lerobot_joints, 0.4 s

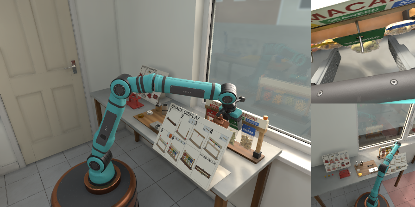R joints 32 18 77 18 71 125, 800 -387 182, 36 12 -92, 33 -95 0, 82. Base. Camera 98 -1203 779, 27 87 -42, 95 -31 -2
{"j1.pos": 32.3, "j2.pos": 17.7, "j3.pos": 77.0, "j4.pos": 18.4, "j5.pos": 71.3, "j6.pos": 124.9, "grip.pos": 74, "forward.pos": 0.0, "left.pos": 0.0, "turn_left.pos": 0.0}

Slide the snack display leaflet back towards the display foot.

{"j1.pos": 31.1, "j2.pos": 16.5, "j3.pos": 72.9, "j4.pos": 11.9, "j5.pos": 79.0, "j6.pos": 117.0, "grip.pos": 75, "forward.pos": -0.1, "left.pos": 0.1, "turn_left.pos": 0.0}
